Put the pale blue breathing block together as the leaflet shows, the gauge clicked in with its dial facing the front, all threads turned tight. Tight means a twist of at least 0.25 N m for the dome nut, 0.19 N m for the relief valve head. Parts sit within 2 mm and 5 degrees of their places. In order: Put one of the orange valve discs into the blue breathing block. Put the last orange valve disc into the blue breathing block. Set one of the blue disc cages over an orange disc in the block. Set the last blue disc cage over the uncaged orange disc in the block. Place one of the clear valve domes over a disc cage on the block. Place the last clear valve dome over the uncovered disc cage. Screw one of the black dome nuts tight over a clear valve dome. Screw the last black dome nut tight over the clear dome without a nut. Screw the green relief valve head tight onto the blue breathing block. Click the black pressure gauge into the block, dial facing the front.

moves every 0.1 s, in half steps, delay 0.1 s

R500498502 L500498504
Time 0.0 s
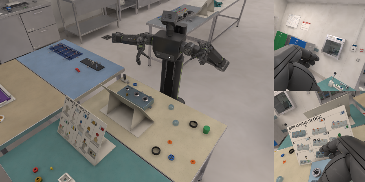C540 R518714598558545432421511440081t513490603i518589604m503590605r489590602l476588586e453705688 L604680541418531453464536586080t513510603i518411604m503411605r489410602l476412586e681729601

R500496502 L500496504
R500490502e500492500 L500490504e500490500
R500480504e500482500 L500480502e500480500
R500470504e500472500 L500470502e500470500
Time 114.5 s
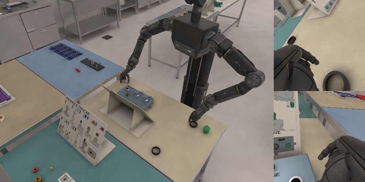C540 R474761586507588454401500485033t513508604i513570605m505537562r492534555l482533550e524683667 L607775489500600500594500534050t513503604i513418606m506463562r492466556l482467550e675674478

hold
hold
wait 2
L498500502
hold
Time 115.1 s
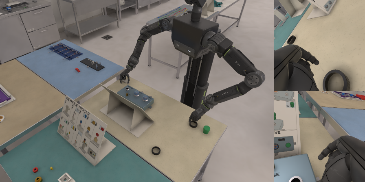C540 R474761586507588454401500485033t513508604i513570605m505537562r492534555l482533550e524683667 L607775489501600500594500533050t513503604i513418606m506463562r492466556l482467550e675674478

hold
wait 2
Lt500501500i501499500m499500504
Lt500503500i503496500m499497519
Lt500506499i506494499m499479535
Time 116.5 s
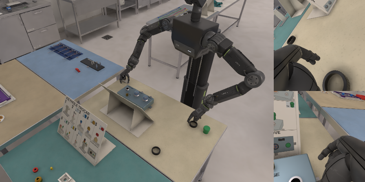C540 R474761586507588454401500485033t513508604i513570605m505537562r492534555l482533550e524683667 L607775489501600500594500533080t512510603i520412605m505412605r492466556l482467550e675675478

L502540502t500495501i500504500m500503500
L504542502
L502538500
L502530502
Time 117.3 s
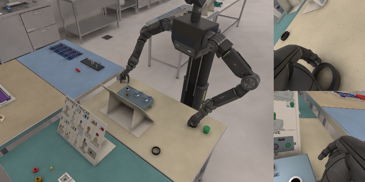C540 R474761586507588454401500485033t513508604i513570605m505537562r492534555l482533550e524683667 L607785489501600500594500533072t513503605i520419605m505418605r492466556l482467550e674683483

Lt500501499i500498500m500498500l500500501
Lt500505498i500500499m500502499r500500501
Lt500500499i500503500m500504500
Lt500497500m500505500
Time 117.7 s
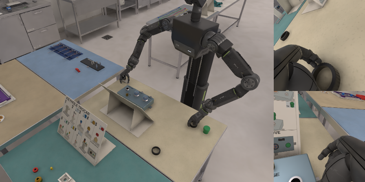C540 R474761586507588454401500485033t513508604i513570605m505537562r492534555l482533550e524683667 L607785489501600500594499533069t512502605i520420606m505420605r492467556l482467550e674683483

Lt500495500i500505500m500505500
Lt500496500i500504500m500505500
Lt500496500i500503500m500505500
Lt500496500i500504500m500505500
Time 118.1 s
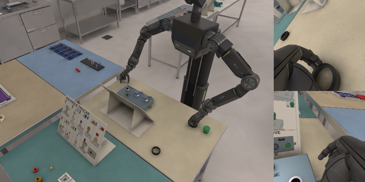C540 R474761586507588454401500485033t513508604i513570605m505537562r492534555l482533550e524683667 L607785489501600500594500533058t513498605i520426606m505427605r492466556l482467550e674683483

Lt500501500m500501500
Li500504500m500499500
Li500504500m500499500
Lt500499500i500499500m500501500
Lt500490500i500502499m500505499r500500499l500500499
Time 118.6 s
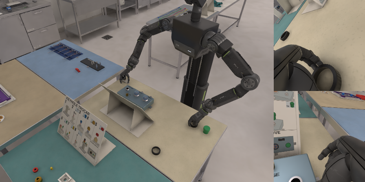C540 R474761586507588454401500485033t513508604i513570605m505537562r492534555l482533550e524683667 L607785489501600500594500533056t513499605i520431606m505428605r492466556l482467550e674683483

Lt501482500i500506500m500508499r500500497l501500498
Lt501479499i499511499m500510498
Lr500500497l501500498
Lt501480498i499512499m500512498l500500498
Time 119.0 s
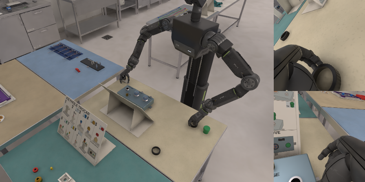C540 R474761586507588454401500485033t513508604i513570605m505537562r492534555l482533550e524683667 L607785489501600500594500533052t513495605i520431605m505430605r492466553l483467548e674683483

Lr500500498l500500498
Lr500500498l500500498
hold
Lt501479498i499510499r500500498l500499498
R502496502 L502496500
R502484502 L502480500
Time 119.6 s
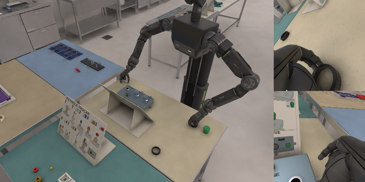C540 R474761586507588454401500485033t513508604i513570605m505537562r492534555l482533550e524683667 L607785489501600500594500533052t513496605i520431605m506431605r492466550l482467545e674683483

R502470500 L502460500r499499498l500499499
R500456500 L502436500
R500450500 L500418502
R500454502 L500412502
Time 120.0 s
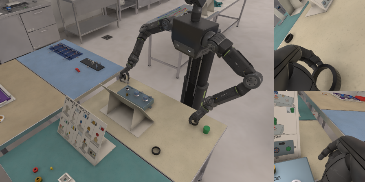C540 R474755586506588454401500486033t513508604i513570605m505537562r492534555l482533550e523680669 L607777489501600500594500533052t513496605i520431605m506431605r491466548l482465544e675678480

R502466502 L500418502
R502480502 L502436502
L502454502
hold
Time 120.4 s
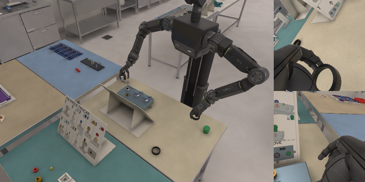C540 R474749586506588454401500486033t513508604i513570605m505537562r492534555l482533550e521675670 L607764489501600500594499533052t513496605i520431605m506431605r491465548l482465544e675666474

hold
hold
L502498500
hold
B500499500
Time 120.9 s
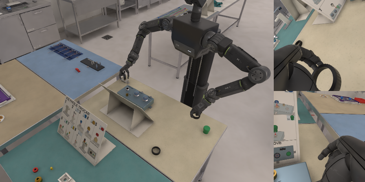C540 R474749586507588454401500485033t513508604i513570605m505537562r492534555l482533550e521675670 L607762489501600500594499533052t513496605i520431605m506431605r491465548l482465544e675663473

B504493500
B511481500
B518469501
R489506507500500498500 B523459501
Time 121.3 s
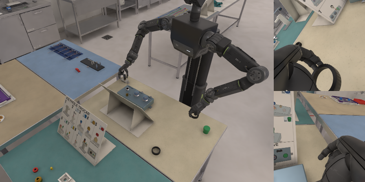C540 R470748588506589454401499485033t513508604i513570605m505537562r492534555l482533550e517675672 L603762491500600500594500533052t513496605i520431605m506431605r491465548l482465544e671663475

R488506505 B527453501
B529450501
B527452501
B523459501
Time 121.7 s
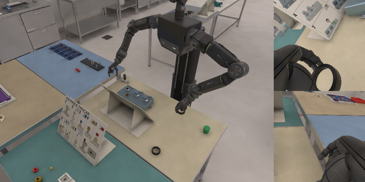C540 R446750598507588454401500485033t513508604i513570605m505537562r492534555l482533550e496675681 L579762501501600500594499534052t513496605i520431605m506431605r491465548l482465544e651663484

L508500499 B518469501
B511481500
hold
hold
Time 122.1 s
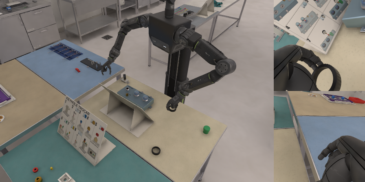C540 R434750604507588454401500485033t513508604i513570605m505537562r492534555l482533550e481675688 L567761507501600500594499534052t513496605i520431605m506431605r491465548l482465544e636663491

L493498511500504502500 B500500500
L468494527500510500500
L434490550500516500500
L416488566500522500500
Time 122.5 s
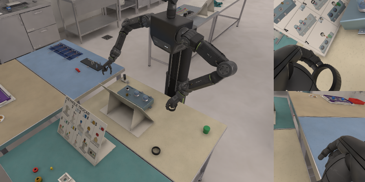C540 R435749603507589454401500485033t513508604i513570605m505537562r492534555l482533550e481675688 L565761509500600500595500530052t513496605i520431605m506431605r491465548l482465544e635665491

L407486577500526500500
L403486579500528502500
L401484581502530502500
L401484581502530502500
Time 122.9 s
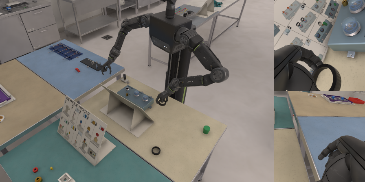C540 R434749603507588454401500485033t513508604i513570605m505537562r492534555l482533550e481675688 L547759523500600499599500515052t513496605i520431605m506431605r491465548l482465544e631678494

L399486582500532502500e417580514
L401490581500532502500
L405496577500530502500
L416502570502526500500
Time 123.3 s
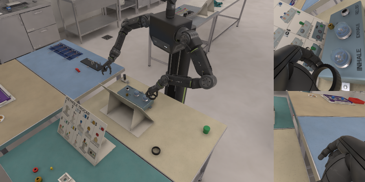C540 R434749603507588454401500485033t513508604i513570605m505537562r492534555l482533550e481675688 L529757538500600500600500496052t513496605i520431605m506431605r491465548l482465544e617694497

L438512552
L463520534500508502500
L483516516500502502500
hold
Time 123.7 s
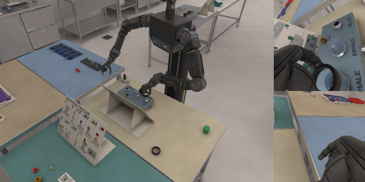C540 R434749603507588454401500485033t513508604i513570605m505537562r492534555l482533550e481675688 L518760547500600500599500486052t513496605i520431605m506431605r491465548l482465544e604703502

hold
L502500500
hold
L502502500
L502514500
